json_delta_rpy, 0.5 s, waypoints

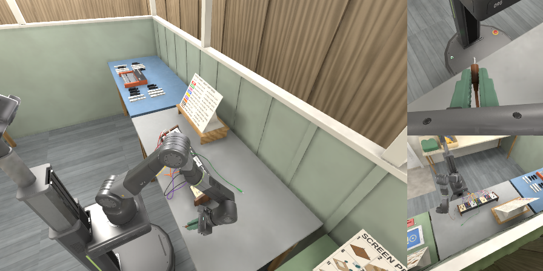R 336 -249 60, -63 39 -67, 50 87 4, 10. Base. Camera 164 -660 1012, 37 66 -65, 88 -47 2

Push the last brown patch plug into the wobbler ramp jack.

{"arm": {"position": {"x": -17.6, "y": 18.4, "z": 130.6}, "rotation": {"roll": 7.5, "pitch": -12.5, "yaw": 26.9}, "grip": 0.00}, "base": {"forward": 0.1, "left": 0.1, "turn_left": 0.0}}
